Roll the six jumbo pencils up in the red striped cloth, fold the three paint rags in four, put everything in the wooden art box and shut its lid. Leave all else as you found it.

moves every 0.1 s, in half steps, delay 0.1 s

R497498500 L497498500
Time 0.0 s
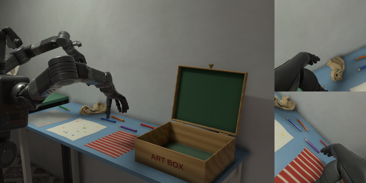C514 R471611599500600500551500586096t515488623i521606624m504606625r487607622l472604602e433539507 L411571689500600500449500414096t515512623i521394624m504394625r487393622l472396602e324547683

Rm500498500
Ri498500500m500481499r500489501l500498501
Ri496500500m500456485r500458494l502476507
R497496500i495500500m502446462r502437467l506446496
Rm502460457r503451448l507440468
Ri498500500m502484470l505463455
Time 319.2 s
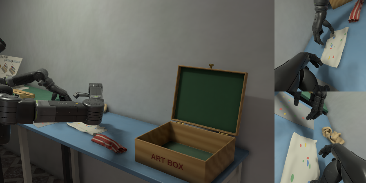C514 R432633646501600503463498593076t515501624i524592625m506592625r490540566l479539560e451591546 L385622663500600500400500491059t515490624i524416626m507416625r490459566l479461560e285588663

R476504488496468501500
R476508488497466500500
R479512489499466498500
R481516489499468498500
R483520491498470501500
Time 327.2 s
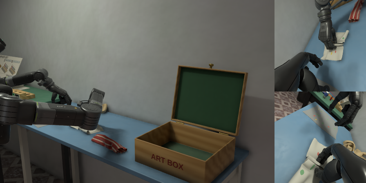C514 R424644642501600501428500570019t515532623i523565625m506567625r490540562l479540557e446598551 L385622663500600500400500491059t515490624i524416626m507416625r490459566l479461560e285588663

R502508496t500490501i501505501m500503501
Rt500490501i501505501
R501506494
Rt500503500i500499500m500499500
Rt501513498i499494499m500494498r500500498l500500498
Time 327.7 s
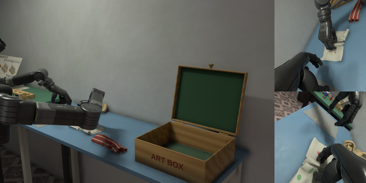C514 R424644642501600500428501570031t515523624i524569625m506569625r490540566l479539560e446598551 L385622663500600500400500491059t515490624i524416626m507416625r490459566l479461560e285588663

Rt502521495i499490498m500491497r500500497l501500497
Rt502521494i499490498m499491497
Rt501514495i499492498m499493498r500500497l501501497
R500504497t500505499i500496499r500500497
Rt500499501i500498500m500499501l500500498
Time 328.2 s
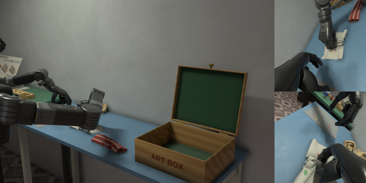C514 R424644642501600500428501570001t516544620i523559624m506559622r491540563l479539556e446599551 L385622663500600500400500491059t515490624i524416626m507416625r490459566l479461560e285588663

R500506497t500496502i500500501m501501501r499500497l500500498
Rt499495502m501501501l500500498
Rt499495502m500501501r500501497
Ri501502501m500501501r500501499
R504508495t500495502i501503501m500502501r500500502l501500502
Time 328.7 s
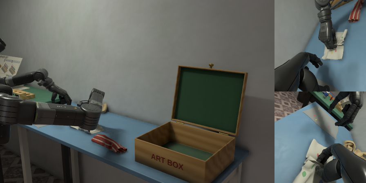C514 R424644643501600500428500570005t516539622i523558624m506560624r490541558l479540553e446599551 L385622663500600500400500491059t515490624i524416626m507416625r490459566l479461560e285588663

Rt499493502m500502501r500499508l500499507
Rt499492502i501504501
R501508494t499496502i501501501m500500501
Rt500504499i500499500m500498499r500501500l500501500
R502508496t501512496i499495499m500494498r500500497l501500497
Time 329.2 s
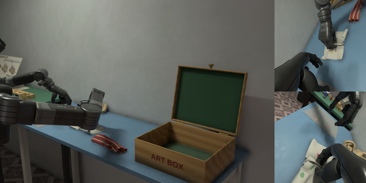C514 R424644643501600500428500570009t515536623i524559625m506560625r490540566l479539560e446599551 L385622663500600500400500491059t515490624i524416626m507416625r490459566l479461560e285588663

Rt502518493i498492497m500491496l501500497
Rr500500497l501500497
Ri499494498r500500497l501500498
Rr500500497l500500498
Rt502513495r500500497l500500498
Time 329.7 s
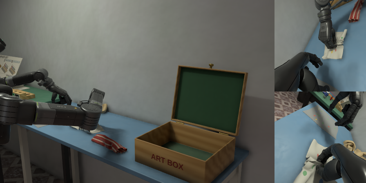C514 R424644643501600500428500570000t515542622i523557624m507557623r491540561l479539555e446599551 L385622663500600500400500491059t515490624i524416626m507416625r490459566l479461560e285588663

Rm499494498r500500497l500500498
Ri499493498l500501498
Rt502514495r499501498l500501498
Rm500493497
Rl500501499
Ri499492497r500501499
Rt502515494l500501499
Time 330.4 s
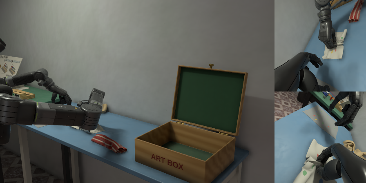C514 R425644643501600500428500570000t516543622i523557624m507557624r490541557l478541551e446599551 L385622663500600500400500491059t515490624i524416626m507416625r490459566l479461560e285588663

Rr500502499
R499506496
Rm499492497
R499502496
R499494496
R499486496
R500476497
R500470497
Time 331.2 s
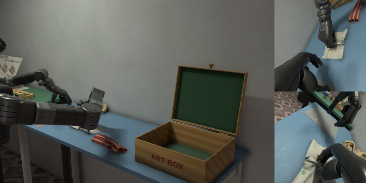C514 R424643642501600500428501570000t516543622i523557624m506556624r490543556l478542551e447598551 L385622663500600500400500491059t515490624i524416626m507416625r490459566l479461560e285588663

R500468497
R500470497502500503500
R500470497506500508500
R500470497509500508500
R502470496510500510500
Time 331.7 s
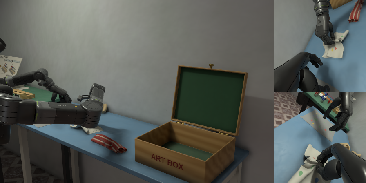C514 R424635642498600502428497570000t516543622i523557624m506556624r490543556l478542551e447596550 L385622663500600500400500491059t515490624i524416626m507416625r490459566l479461560e284588663

R502472496510500510500
R502472496509500511500
R500470497509500511500
R500470497510500510500
R502470496510500510500
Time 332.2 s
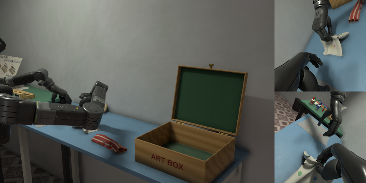C514 R425628642489599510429485569000t516543622i523557624m506556624r490543556l478542551e449597547 L385622663500600500400500491059t515490624i524416626m507416625r490459566l479461560e284588663

R502472496510500510500
R500472497510500510500
R499472496510500510500e505500491
R500470497509500511500e504498492
R502470496509500511500
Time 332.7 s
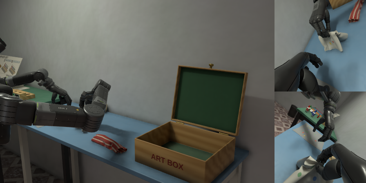C514 R425622642481596519431473567000t516543622i523557624m506556624r490543556l478542551e450598544 L385622663500600500400500491059t515490624i524416626m507416625r490459566l479461560e285588663

R500474497509500511500
R500478497509500508500
R500482497508500507500
R500486497
Ri498491497
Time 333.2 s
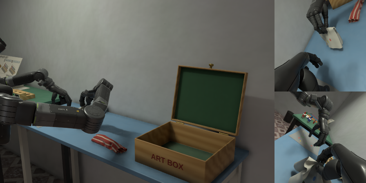C514 R425616642474593525433464565000t516543622i523557624m506556624r490543556l478542551e451598542 L385622663500600500400500491059t515490624i524416626m507416625r490459566l479461560e285588663

R499496498501500502500
Rm499492496
R499498498t502515494i499491497
hold
hold
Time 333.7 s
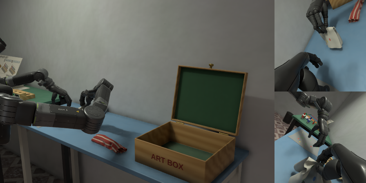C514 R425616642473593526434463565000t516543622i523556625m506556624r490543556l478542551e451599542 L385622663500600500400500491059t515490624i524416626m507416625r490459566l479461560e285588663

hold
hold
hold
hold
hold
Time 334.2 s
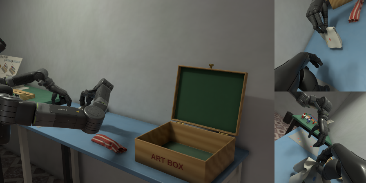C514 R425616642473593526434463565000t516543623i524556625m506556624r490543556l478542551e451599542 L385622663500600500400500491059t515490624i524416626m507416625r490459566l479461560e285588663

hold
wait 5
R500498503
R499498508
R501498517
R500500523
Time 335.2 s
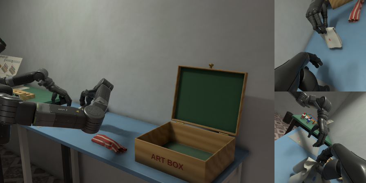C514 R425616643473593526434463565000t516543623i524556625m506556624r490543556l478542551e450599543 L385622663500600500400500491059t515490624i524416626m507416625r490459566l479461560e285588663

R501500524
R500498523
R502498522
R502502519502500499500
R504506512
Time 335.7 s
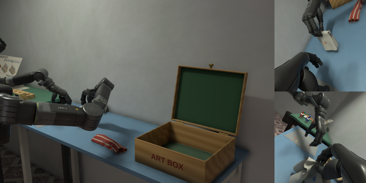C514 R425616649473593526434463565000t516543623i524556625m506556624r490543556l478542551e448598549 L385622663500600500400500491059t515490624i524416626m507416625r490459566l479461560e285588663

R506508505503500500500
R509512495504500502500
R510516487505500504500
R512516483506502505500
R511514481505500506500
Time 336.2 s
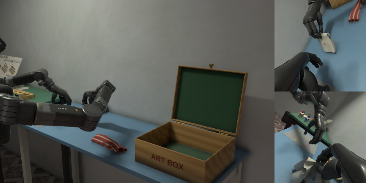C514 R427620650472592528434460564000t516543623i524556625m506556624r490543556l478542551e447601548 L385622663500600500400500491059t515490624i524416626m507416625r490459566l479461560e285588663

R511512479504500505500
R512512476504500505500
R512510476504500505500
R512510476505500506500e506510478
R512510476505500504500
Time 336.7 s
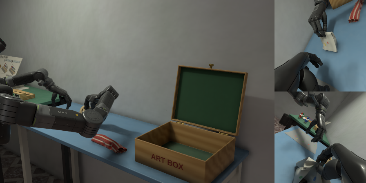C514 R430623646468589531436455563000t516543623i524557625m506556624r490543556l478542551e448604544 L385622663500600500400500491059t515490624i524416626m507416625r490459566l479461560e284588663

R512510476505500504500
R512510476505500504500
R509510475505498506500
R509512475505500506500
R507512477504500505500
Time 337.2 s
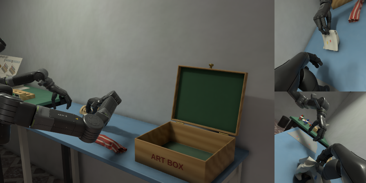C514 R433626640465587535438450560000t516543623i524557625m506556624r490543556l478542551e449608537 L385622663500600500400500491059t515490624i524416626m507416625r490459566l479461560e284588663

R507514477504500505500
R508514478504500505500
R508516478504500505500
R507514477505500504500
R507514477505500504500
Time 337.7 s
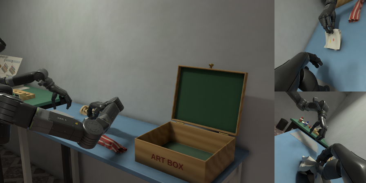C514 R435630635461584538440445559000t516543623i524557625m506556624r490543556l478542551e449612532 L385622663500600500400500491059t515490624i524416626m507416625r490459566l479461560e285588663

R507514477
R506516478502498503500
R503516478504498505500
R503516478504500505500
R504516479502500503500
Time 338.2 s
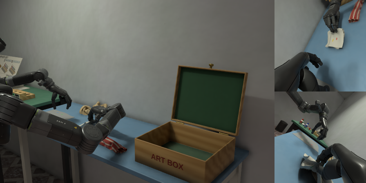C514 R437634630458581541442442556000t516543623i524557625m506556624r490543556l478542551e448616527 L385622663500600500400500491059t515490624i524416626m507416625r490459566l479461560e285588663

R504516479502500503500
R503516478502500503500
R501514479
R501512482
R500508487
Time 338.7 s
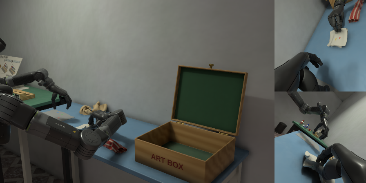C514 R438639624456579543443439556000t516543623i524557625m506556624r490543556l478542551e448619521 L386622663500600500400500491059t515490624i524416626m507416625r490459566l479461560e285588663

R498504491
R498500494
hold
R499498498
hold
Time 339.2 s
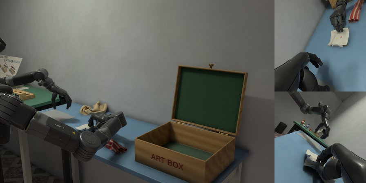C514 R438640623456579543444439556000t516543623i524557625m506556624r490543556l478542551e447619520 L386622663500600500400500491059t515490624i524416626m507416625r490459566l479461560e285588663

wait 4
R497498500
hold
hold
hold
R498496501t501513495m500493497l500500501
R497494502t500504498i499496499m500497499r500499502l501498502
R496492501502500499500t499492501i500504500m500505500r500498505l501498504
R496492501t499491502i500503501m500504501r500498509l501498507
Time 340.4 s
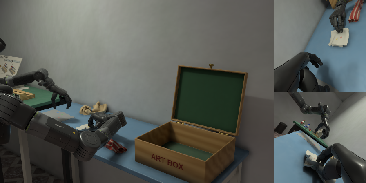C514 R437639624456579543443439555000t515541623i523557625m506556624r490541558l479540553e447619520 L386622663500600500400500491059t515490624i524416626m507416625r490459566l479461560e285588663

R499494498t499485502i500509500m500510501
R500494497t500493501i500503500m500504501e506492501
R504494495t500492500i500507500m500507500r500500502l500500502
R505492494t500499500i500502500m500501500
R505494491t500494500i500506500m500506500
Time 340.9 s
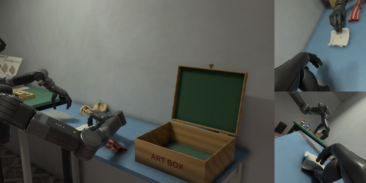C514 R438638623457579543443439555023t515528624i524566625m506566625r490540566l479539560e448618520 L386622663500600500400500491059t515490624i524416626m507416625r490459566l479461560e285588663

R507492489t500498500i500502500m500502500
R507494489t500493500i500507500m500507500
R509494488
R510494487
R513494485
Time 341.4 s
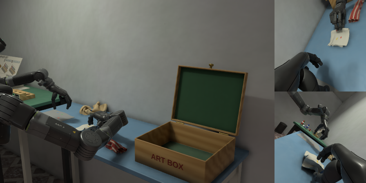C514 R440637621457579543443439555038t515521625i524573625m506573625r490540566l479539560e449617518 L386622663500600500400500491059t515490624i524416626m507416625r490459566l479461560e285588663

R513490485
R512488486
R509482488
R507478489
R505474491
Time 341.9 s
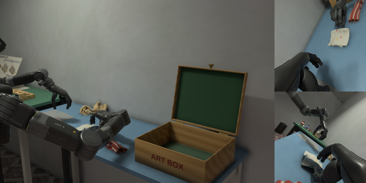C514 R443635618457579543443439555038t515520625i524573625m506573625r490540566l479539560e450616516 L386622663500600500400500491059t515490624i524416626m507416625r490459566l479461560e285588663

R505474491
R505478494
R504484495
R500490497
hold
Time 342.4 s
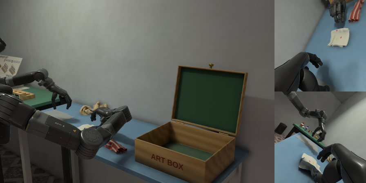C514 R444630616457579543443439555038t515520625i524573625m506573625r490540566l479539560e451614515 L386622663500600500400500491059t515490624i524416626m507416625r490459566l479461560e285588663

hold
hold
R497492500496504498500t500499500i500501500m500501500 L499498498500498500500t500501500i500499500
R497484500494510495500t500498500i500502500m500502500 L500498500500496500500t500502500i500498500m500498500
R497476500488518491500t501497500i500503500m500503500 L502498499500492500500
R496470498486522488500i500502500m500502500 L502498499500490500500t500502500i500498500m500498500
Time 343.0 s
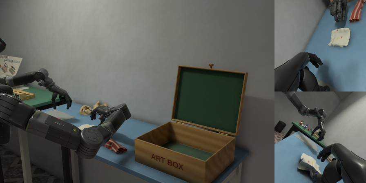C514 R444628616462582542445443561042t515519625i524575625m506575625r490540566l479539560e452612512 L386622663500600500401500488062t515492624i524415626m507414625r490459566l479461560e285588663

R494468499483524488500t500497500i500503500m500503500e518460474 L503500498500490500500
R493470501483524488500i500502500e517458476 L502500499500490500500t500502500i500498500m500498500
R492474503484526489500t500496500i500503500m500503500 L502500499500490500500
R489480506487526493500t500498500 L503500500500490500500t500502500i500498500m500498500e506494501
R483486508486528495500t500496500i500503500m500503500 L503500498500490500500
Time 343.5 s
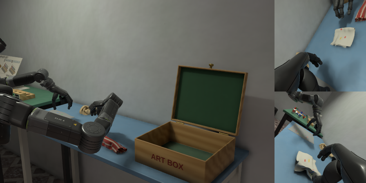C514 R444622617477590537454457578049t515515625i524579625m506579625r490540566l479539560e455604508 L387622663500600499402500480066t515494624i524413626m507412625r490459566l479461560e286588663

R480494510486528498500t500498500 L503500498500490500500t500502500i500498500m500498500
R479498512487530500500t500496500i500504500m500504500 L502500499500490500500
R480500513488530501500t500498500i500502500m500502500 L503500500500490500500t500502500i500498500m500498500
R479500512488530501500t500496500i500503500m500503500 L502500499500490500500
R479500512487530500500t500498500 L502500499501490502500t500502500i500498500m500498500
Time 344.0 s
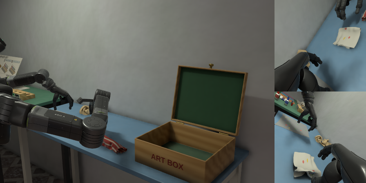C514 R439622620487595530478468592058t515510625i524583625m506583625r490540566l479539560e457598507 L388623663500600499404499470072t515496625i524410626m507410625r490459566l479461560e287588663

R479498512487530500500t500496500i500504500m500504500 L502500499501490502500
R480500513487528500500t500498500i500502500m500502500 L502500499500490500500t500502500i500498500m500498500
R478502514487530500500t500496500i500503500m500503500 L503500498502490499500
R478500514487530500500i500503500m500503500 L502500499502490499500t500502500
R479500512487530500500t500496500i500504500m500504500 L502498499500490500500i500499500m500499500
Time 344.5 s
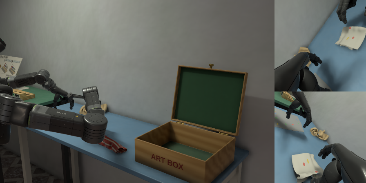C514 R435623623493597522500478597066t515506625i524587625m506587625r490540566l479539560e457597513 L389623663499600500407499463076t515498625i524407626m507407625r490459566l479461560e288588663

R479500512487530500500 L502498499500490500500t500502500i500498500m500498500
R480500513487530500500t500497500i500503500m500503500 L504498499500490500500
R480498513488530501500t500497500i500503500m500503500e497492551 L504500499500490500500t500502500i500498500m500498500
R480500513488530501500t500497500i500503500m500503500e495490552 L502500499500490500500
R480500513487528500500t500497500i500503500m500503500 L502500499500490500500t500502500i500498500m500498500
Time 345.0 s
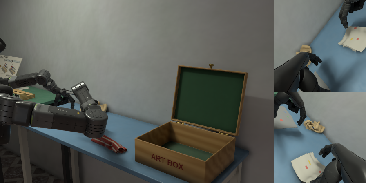C514 R431623626497599513525488596076t515501625i524592625m506592625r490540566l479539560e457596524 L390624663499600499411499455081t515501625i524405626m507405625r490459566l479461560e290588663

R480500513487528500500t500497500i500503500m500503500 L503498498500490500500
R480500513487528500500t500497500i500503500m500503500 L503500498500490500500
R483502511489528499500 L503500498501490502500
R485500509489524499500t500498500i500502500m500502500 L502500499501492502500t500501500i499499500m499499500
R488500507492518499500i500501500 L502498499500494500500
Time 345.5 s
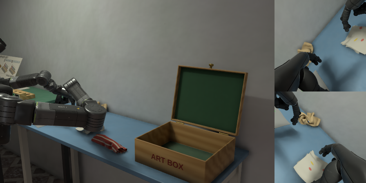C514 R426624629499600503548498588085t515497625i524597625m506596625r490540566l479539560e454595537 L390624663499600499415499447085t515503624i524403626m507404625r490459566l479461560e292588664

R491498505494512499500 L500498500500496500500m500499500
R496498501497506500500 L500498497
hold
hold
R499498498
hold
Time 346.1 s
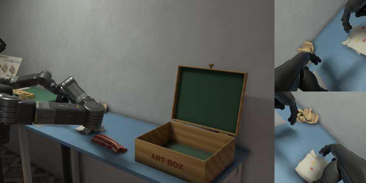C514 R425624630499600499554501584087t514496625i524598625m506597625r490540566l479539560e452594543 L391624663499600499416498445086t515504624i523402626m506403625r490459566l479461560e293588663

hold
L500496497
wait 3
B500503500
B500511500
B499523500
B499536501
B498547501
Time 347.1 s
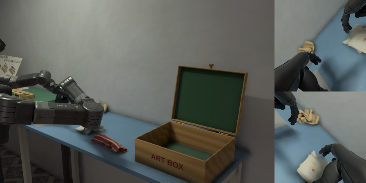C514 R421624633499600499554501584087t514496625i524598625m506597625r490540566l479539560e445594548 L387624666498600500416498445086t515504624i523402626m507403625r490459566l479461560e287588669

B498555501
B498561501
L500498497 B499565501
B498565501
B498563501
